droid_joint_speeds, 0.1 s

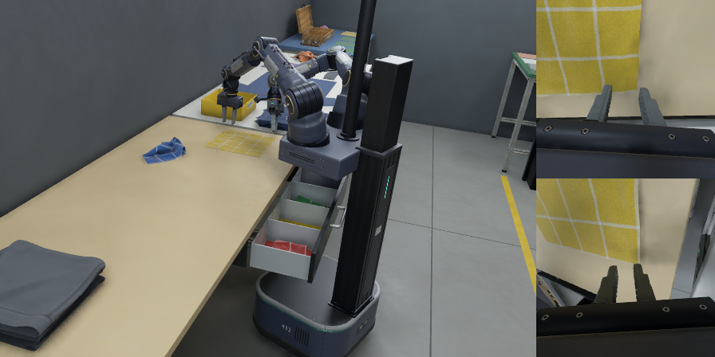R joints 40 72 52 94 128 -67 -169, 415 -131 846, -36 38 -85, 31 -81 -50, 21. L joints -30 81 -24 50 6 59 126, 605 -31 857, 0 0 -100, 97 26 0, 36. Torso joints 580. Base. Camera -880 1709 1633, 52 -74 -42, -79 -61 8

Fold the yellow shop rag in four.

[-0.05, -0.16, 0.03, 0.15, -0.05, 0.05, 0.17, 0.81, 0.03, -0.18, 0.06, 0.20, -0.10, -0.05, -0.46, 0.67, 0.000, 0.000, 0.000, 0.00]
